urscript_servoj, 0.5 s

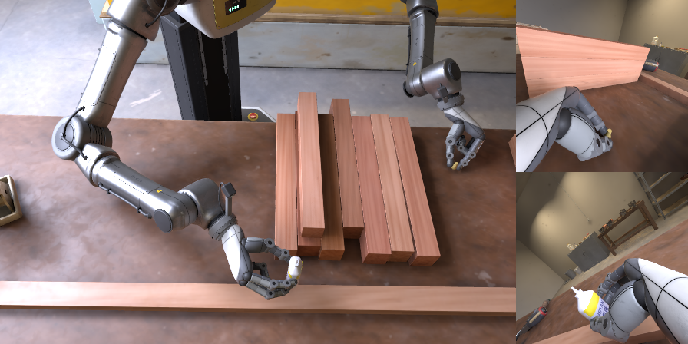R joints 9 53 -3 99 -151 27 -72, 697 -407 119, 76 60 -27, 61 -79 -4, 27, tips 15 27 133, 25 70 135, 6 71 135, -11 47 60. L joints 46 48 -69 91 10 -34 128, 762 158 15, 30 -64 -71, -91 -42 0, 0, tips 16 -38 134, 18 -60 136, 7 -48 68, -11 -47 61. Torso joints 662. Camera 869 -648 899, -41 38 -83, 68 73 0
servoj([0.1486, 0.9316, -0.0540, 1.7223, -2.6274, 0.4683, -1.2620]) # right
rq_move(188) # right
set_thumb([0.015, 0.027, 0.133]) # right
set_index([0.025, 0.070, 0.135]) # right
set_middle([0.006, 0.071, 0.135]) # right
set_ring([-0.011, 0.047, 0.060]) # right
servoj([0.8102, 0.8460, -1.2008, 1.5874, 0.1785, -0.5990, 2.2323]) # left
rq_move(255) # left
set_thumb([0.016, -0.038, 0.134]) # left
set_index([0.018, -0.060, 0.136]) # left
set_middle([0.007, -0.048, 0.068]) # left
set_ring([-0.011, -0.047, 0.061]) # left
set_torso([0.662])

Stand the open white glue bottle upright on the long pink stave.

servoj([0.1269, 0.8835, -0.0247, 1.6274, -2.5966, 0.3911, -1.3438]) # right
rq_move(224) # right
set_thumb([0.016, 0.069, 0.115]) # right
set_index([0.023, 0.050, 0.128]) # right
set_middle([0.005, 0.050, 0.126]) # right
servoj([0.8095, 0.8435, -1.2016, 1.5838, 0.1773, -0.5994, 2.2314]) # left
set_thumb([0.018, -0.050, 0.131]) # left
set_index([0.019, -0.048, 0.132]) # left
set_ring([-0.011, -0.047, 0.060]) # left
